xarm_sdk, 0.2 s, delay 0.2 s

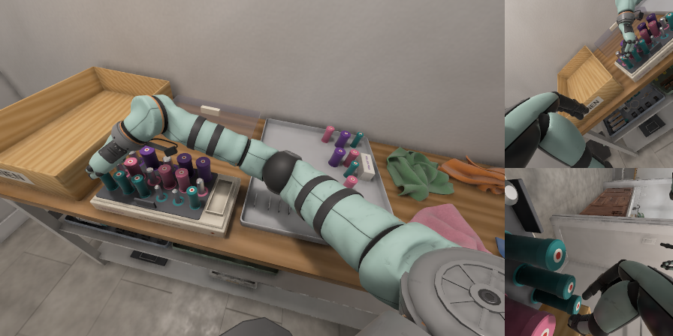R 597 109 925, 56 43 -71, -61 79 -1, 16, tips 13 19 105, 13 56 106, 5 37 56. L 439 432 1094, 0 0 -100, -87 50 0, 81, tips 13 10 103, 18 -89 104, 3 -90 105. Base. Head -27 37. Camera 177 -37 1298, 57 -37 -73, -44 -89 10
right.set_servo_cartesian([597.2, 109.3, 925.3, -179.1, 44.8, -141.4])
right.set_gripper_position(164)
right.move_thumb(13.0, 18.6, 104.5)
right.move_index(12.7, 56.3, 106.1)
right.move_middle(5.1, 37.3, 55.7)
left.set_servo_cartesian([438.9, 431.9, 1093.8, -179.9, 0.0, -119.8])
left.set_gripper_position(850)
left.move_thumb(12.7, 10.4, 103.3)
left.move_index(17.8, -89.0, 104.3)
left.move_middle(3.4, -89.5, 105.2)
base.move(0.0, 0.0, 0.0)
head.move(-27.0, 36.8)

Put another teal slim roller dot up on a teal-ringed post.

right.set_servo_cartesian([588.2, 68.9, 955.2, -179.2, 43.1, -136.4])
right.set_gripper_position(236)
right.move_thumb(13.0, 14.9, 104.5)
right.move_index(12.7, 64.4, 105.1)
right.move_middle(5.1, 37.3, 59.4)
left.set_servo_cartesian([438.8, 431.9, 1093.9, -179.9, 0.0, -119.8])
base.move(0.0, -0.2, 0.0)
